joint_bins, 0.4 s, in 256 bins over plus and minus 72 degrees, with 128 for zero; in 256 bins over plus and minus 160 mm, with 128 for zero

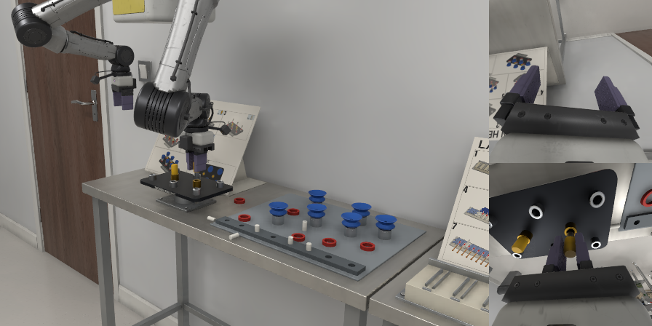R joints -28 13 -52 115 -14 -89 35, 79 -33 117, 0 0 -100, 30 -95 0, 19. L joints -66 18 39 130 44 -76 -16, 24 475 231, 0 0 -100, 0 100 0, 94. Torso joints 674. Base. Camera -478 -1253 489, 49 83 -26, 86 -50 1

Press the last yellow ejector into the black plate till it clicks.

128 128 128 127 128 129 128 1 128 128 128 128 128 128 128 255 128 128 128 128
